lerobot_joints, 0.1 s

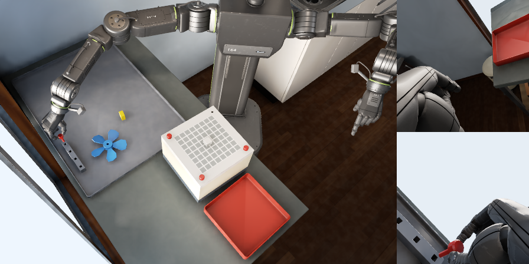R joints 105 74 -121 54 88 -45 26, 517 -687 92, -1 0 -100, 76 -65 0, 5, tips 13 27 104, 13 52 105, 5 38 53, -9 36 47, -18 35 43. L joints 144 70 -124 107 99 -67 20, 503 320 290, 0 0 -100, -97 26 0, 61, tips 13 11 103, 13 -89 104, 5 -36 63, -8 -33 56, -18 -33 50. Torso joints 625. Base. Camera 1111 -197 1138, -53 1 -85, -5 100 5
{"right_j1.pos": 105.3, "right_j2.pos": 74.0, "right_j3.pos": -121.5, "right_j4.pos": 54.2, "right_j5.pos": 88.0, "right_j6.pos": -44.6, "right_j7.pos": 25.5, "right_grip.pos": 6, "right_thumb_x.pos": 12.7, "right_thumb_y.pos": 27.1, "right_thumb_z.pos": 103.8, "right_index_x.pos": 13.1, "right_index_y.pos": 52.1, "right_index_z.pos": 104.8, "right_middle_x.pos": 5.1, "right_middle_y.pos": 37.5, "right_middle_z.pos": 52.7, "right_ring_x.pos": -8.9, "right_ring_y.pos": 36.2, "right_ring_z.pos": 46.6, "right_little_x.pos": -18.3, "right_little_y.pos": 34.7, "right_little_z.pos": 43.1, "left_j1.pos": 143.8, "left_j2.pos": 70.2, "left_j3.pos": -124.3, "left_j4.pos": 106.7, "left_j5.pos": 98.7, "left_j6.pos": -66.5, "left_j7.pos": 19.7, "left_grip.pos": 75, "left_thumb_x.pos": 12.7, "left_thumb_y.pos": 10.6, "left_thumb_z.pos": 103.2, "left_index_x.pos": 13.1, "left_index_y.pos": -88.9, "left_index_z.pos": 103.9, "left_middle_x.pos": 4.8, "left_middle_y.pos": -36.4, "left_middle_z.pos": 62.8, "left_ring_x.pos": -8.5, "left_ring_y.pos": -33.4, "left_ring_z.pos": 55.6, "left_little_x.pos": -17.7, "left_little_y.pos": -33.2, "left_little_z.pos": 50.2, "t1.pos": 625.0, "forward.pos": 0.0, "left.pos": 0.0, "turn_left.pos": 0.0}

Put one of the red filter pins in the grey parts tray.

{"right_j1.pos": 104.0, "right_j2.pos": 74.4, "right_j3.pos": -122.1, "right_j4.pos": 55.7, "right_j5.pos": 86.5, "right_j6.pos": -42.4, "right_j7.pos": 28.0, "right_grip.pos": 0, "right_thumb_x.pos": 13.7, "right_thumb_y.pos": 39.1, "right_thumb_z.pos": 100.2, "right_index_x.pos": 14.9, "right_index_y.pos": 40.0, "right_index_z.pos": 100.8, "right_middle_x.pos": 5.0, "right_middle_y.pos": 37.1, "right_middle_z.pos": 53.4, "right_ring_x.pos": -9.0, "right_ring_y.pos": 36.4, "right_ring_z.pos": 46.2, "right_little_x.pos": -18.0, "right_little_y.pos": 34.7, "right_little_z.pos": 43.2, "left_j1.pos": 143.8, "left_j2.pos": 70.2, "left_j3.pos": -124.3, "left_j4.pos": 106.7, "left_j5.pos": 98.7, "left_j6.pos": -66.5, "left_j7.pos": 19.7, "left_grip.pos": 75, "left_thumb_x.pos": 12.6, "left_thumb_y.pos": 10.3, "left_thumb_z.pos": 103.3, "left_index_x.pos": 13.2, "left_index_y.pos": -89.1, "left_index_z.pos": 104.2, "left_middle_x.pos": 4.8, "left_middle_y.pos": -36.4, "left_middle_z.pos": 62.7, "left_ring_x.pos": -8.5, "left_ring_y.pos": -33.5, "left_ring_z.pos": 55.3, "left_little_x.pos": -18.1, "left_little_y.pos": -32.8, "left_little_z.pos": 50.9, "t1.pos": 625.0, "forward.pos": 0.0, "left.pos": -0.1, "turn_left.pos": 0.0}
